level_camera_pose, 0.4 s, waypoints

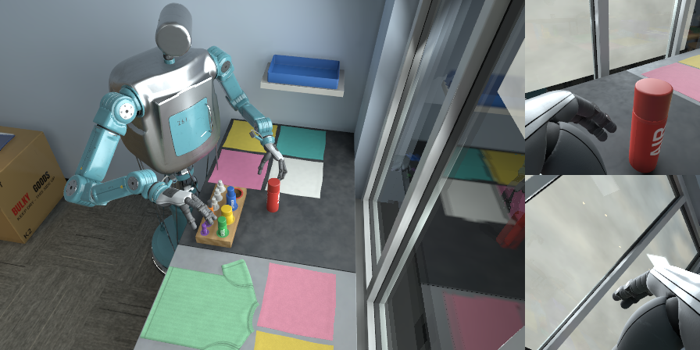R -154 810 676, 62 67 -42, 56 -74 -37, 96, tips 15 -12 123, 21 106 124, 4 106 125. L 53 1080 1169, -29 76 -58, -89 0 45, 75, tips 15 -2 125, 21 -92 125, 4 -92 125. Base. Camera 1193, 1 68 73, 100 -2 0
R461702419562567458556426463096t500500500i500500500m500500500 L513770542471576442411500545075t500500500i500500500m500500500 B500500500

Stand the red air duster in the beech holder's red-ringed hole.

L521771538478576439406500534075
